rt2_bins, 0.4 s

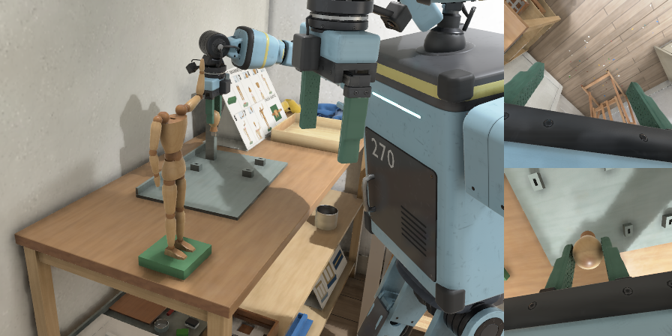R 351 -561 221, -1 -1 -100, -60 -80 1, 35. L 376 278 454, 0 0 -100, 0 100 0, 110. Base. Camera 607 781 634, -25 -89 -38, -97 26 4

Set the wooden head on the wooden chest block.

0 177 180 174 128 128 126 197 128 128 128 128 128 128 0 128 128 128
